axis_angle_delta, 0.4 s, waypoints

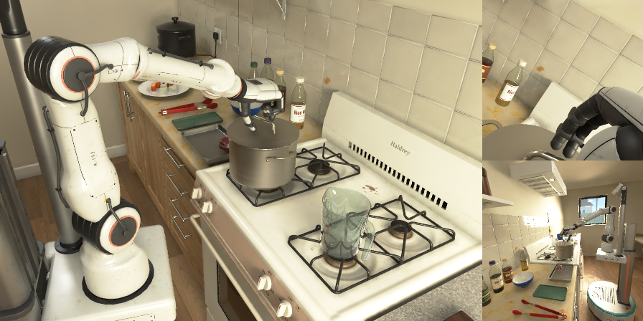R 532 351 238, 27 24 -93, 86 38 35, 47, tips 20 25 178, 34 94 178, 9 94 178, -14 57 94, -30 55 85. Base. Camera 164 -775 793, 22 83 -51, 97 -25 0

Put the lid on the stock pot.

position: -2.2 -1.4 4.2; rotation: -0.01 -0.31 0.95 5.8; gripper: 3.6; thumb: 0.0 1.2 -0.1; index: 0.0 0.0 0.0; middle: 0.0 0.0 0.0; ring: 0.0 0.0 0.0; little: 0.0 0.0 0.0
base: 0.0 0.0 0.0
